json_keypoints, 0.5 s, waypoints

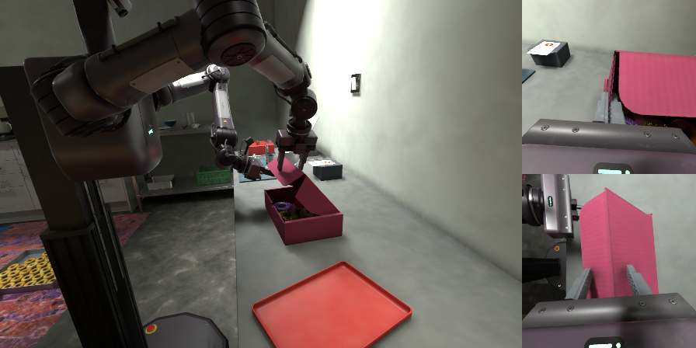R 526 -6 202, -8 38 -92, 100 1 -8, 58. L 518 130 133, 92 0 -39, -1 -100 -1, 2. Base. Camera 306 -732 431, 16 94 -31, 98 -19 -6
{"right": {"points": [536.0, -51.5, 313.0, 487.0, -6.2, 205.8, 565.2, -5.4, 199.1]}, "left": {"points": [408.1, 130.1, 180.5, 518.3, 118.7, 133.2, 518.5, 140.8, 133.4]}, "base": [0.0, 0.0, 0.000]}

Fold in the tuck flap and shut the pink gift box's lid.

{"right": {"points": [512.2, -51.3, 301.0, 499.9, -6.3, 186.1, 561.9, -6.1, 196.8]}, "left": {"points": [408.6, 130.7, 181.4, 518.3, 119.7, 132.9, 518.5, 139.8, 133.0]}}
